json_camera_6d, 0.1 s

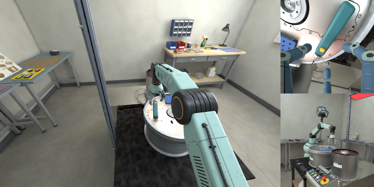R 105 43 797, 1 74 67, -100 -5 7, 77, tips 0 -47 146, 40 23 147, -40 23 147. Base. Head -8 36. Camera 747, 0 -81 -58
{"arm": {"position": [0.105, 0.043, 0.797], "rotation": [-0.088, 0.672, -0.735, -0.996, -0.050, 0.073], "gripper": 0.077, "thumb": [0.000, -0.047, 0.146], "index": [0.040, 0.023, 0.147], "middle": [-0.040, 0.023, 0.147]}, "base": [0.000, 0.000, 0.000], "head": [-0.142, 0.621]}

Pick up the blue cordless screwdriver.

{"arm": {"position": [0.104, 0.050, 0.798], "rotation": [-0.087, 0.672, -0.735, -0.996, -0.050, 0.073], "gripper": 0.064, "thumb": [0.000, -0.041, 0.146], "index": [0.032, 0.018, 0.146], "middle": [-0.032, 0.018, 0.146]}, "base": [0.000, 0.000, 0.000], "head": [-0.142, 0.621]}
